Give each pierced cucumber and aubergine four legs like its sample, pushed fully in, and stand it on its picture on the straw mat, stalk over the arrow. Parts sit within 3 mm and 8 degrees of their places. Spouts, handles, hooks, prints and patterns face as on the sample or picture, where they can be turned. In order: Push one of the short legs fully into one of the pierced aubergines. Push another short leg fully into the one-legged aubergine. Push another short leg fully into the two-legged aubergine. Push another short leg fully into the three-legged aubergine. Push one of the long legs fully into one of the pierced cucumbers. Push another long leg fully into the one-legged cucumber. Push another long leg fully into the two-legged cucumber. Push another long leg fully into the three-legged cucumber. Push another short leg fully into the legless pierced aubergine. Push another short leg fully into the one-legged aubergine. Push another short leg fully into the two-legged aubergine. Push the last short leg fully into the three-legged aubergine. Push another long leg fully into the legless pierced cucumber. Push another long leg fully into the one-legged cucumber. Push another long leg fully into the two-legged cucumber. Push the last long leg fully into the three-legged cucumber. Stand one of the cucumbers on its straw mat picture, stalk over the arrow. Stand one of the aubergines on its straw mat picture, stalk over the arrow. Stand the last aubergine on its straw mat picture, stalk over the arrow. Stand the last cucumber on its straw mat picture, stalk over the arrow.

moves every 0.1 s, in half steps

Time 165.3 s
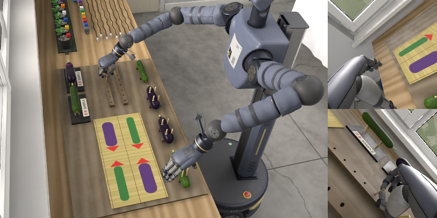C544 R446806624486599496418487445000t518536606i519554608m507544570r490541562l479540556e536743684 L536767448500600500594500534096t515512623i521394624m504394625r487393622l472396602e625674459

R502484501
R505468502500498500500
R512456503500494500500
R525448509499488497500
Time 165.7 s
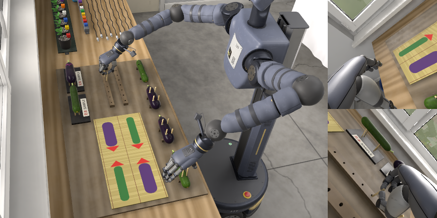C544 R447800625486599496419487443000t518536606i519554608m507544570r490541562l479540556e537739686 L536767448500600500594500534096t515512623i521394624m504394625r487393622l472396602e625674459

R541448516500480496500
R561462525501472494500
R573478533501466494500t500501500i501497498
R579490538501464494500
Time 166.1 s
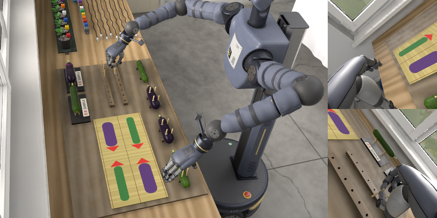C544 R459792630491599494431490429000t518536606i519553608m507544570r490541562l479540556e543735697 L536767448500600500594500534096t515512623i521394624m504394625r487393622l472396602e625674459

R581496539501462492500
R583498540501460492500
R584500538501462492500e544486539
R582502533501462492500
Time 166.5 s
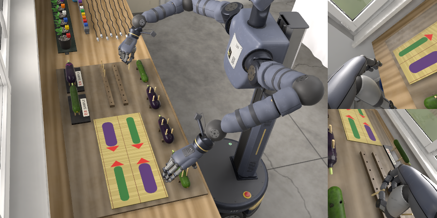C544 R477791638497600494453493412000t518536606i519553608m507544570r490541562l479540556e553733706 L536767448500600500594500534096t515512623i521394624m504394625r487393622l472396602e625674459

R579502525499464493500
R573506509499470493500
R563512496501474494500
R544510489502482496500
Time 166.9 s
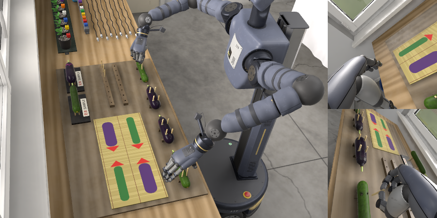C544 R493792641502600494474495403000t518536606i519553608m507544570r490541562l479540556e560732711 L536767448500600500594500534096t515512623i521394624m504394625r487393622l472396602e625674459

R529506489502488496500
R514504493
hold
R500500500
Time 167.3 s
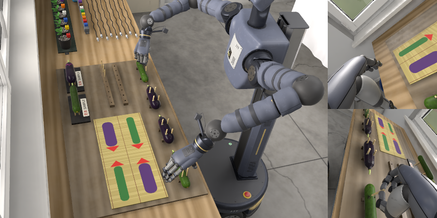C544 R497793639504600495480496402000t518536606i519553608m507544570r490541562l479540556e560732711 L536767448500600500594500534096t515512623i521394624m504394625r487393622l472396602e625674459

hold
R500500500
R500506500501500503500
R502510501503500503500
R502514501503500503500
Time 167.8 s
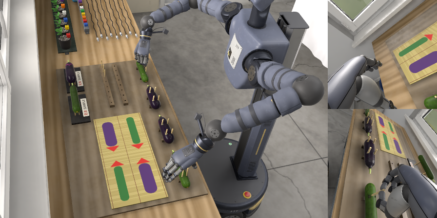C544 R497794640503600496480497402000t518536606i519553608m507544570r490541562l479540556e560732711 L536767448500600500594500534096t515512623i521394624m504394625r487393622l472396602e625674459

R502516501503500503500
R503516499
R500514500
R498512499
